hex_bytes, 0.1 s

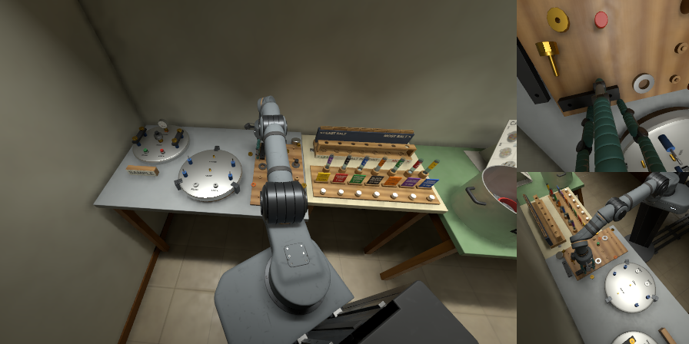R 18 801 782, -7 100 1, 43 4 -90, 60. Base. Head -28 51. Camera 832, 0 78 63, 100 0 0

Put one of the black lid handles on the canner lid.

800800800800800800876800800800800800
